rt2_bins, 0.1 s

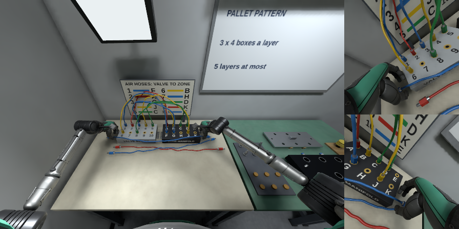R 545 -189 62, 2 2 -100, 100 -1 2, 31, tips 15 24 124, 24 70 125, 6 69 125, -10 41 66, -21 39 59. L 541 356 62, 1 -1 -100, -100 0 -1, 30, tips 15 -24 124, 24 -69 125, 7 -70 125, -10 -40 65, -21 -39 60. Base. Head 0 40. Camera 90 0 617, 76 0 -65, 0 -100 0

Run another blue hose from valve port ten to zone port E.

0 128 128 128 128 128 128 173 128 128 128 128 128 128 128 128 128 128 128 128 128 128 128 128 128 128 128 128 128 173 128 128 128 128 128 128 128 128 128 128 128 128 128 128 128 128 128 128 128 128
